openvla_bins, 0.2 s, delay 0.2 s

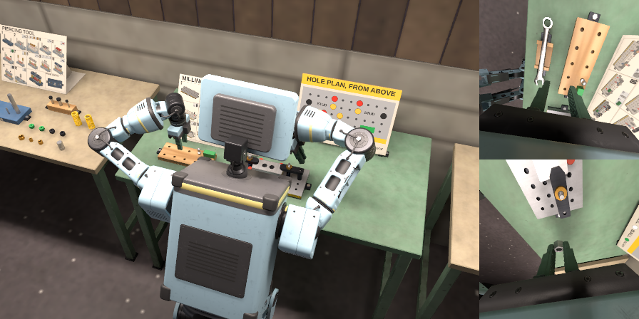R 246 -3 1760, 44 72 54, 36 -69 63, 16. L -239 -67 1858, 4 68 73, 34 -69 63, 36. Base. Camera 1468, -4 -68 -73

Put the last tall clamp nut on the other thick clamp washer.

124 127 135 125 83 81 0 128 128 128 128 128 128 84 128 128 128
